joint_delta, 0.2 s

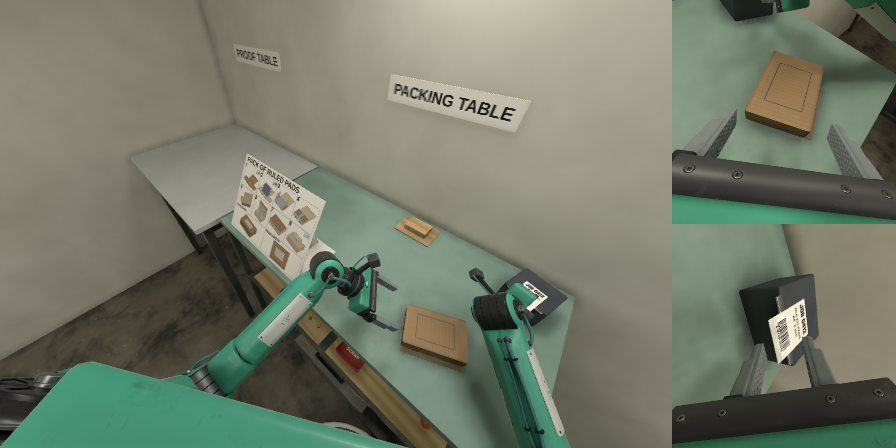R joints 2 19 -11 117 -32 -87 148, 547 -398 1000, 55 -64 -53, 36 -40 84, 40. L joints 15 11 -33 113 -122 77 -41, 456 -64 1015, 3 -82 -58, -100 -5 1, 100. Torso joints 797. Base. Camera 134 16 1592, 71 15 -69, 21 -98 0

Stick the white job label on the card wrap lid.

R502506510479510526506500 B500500500
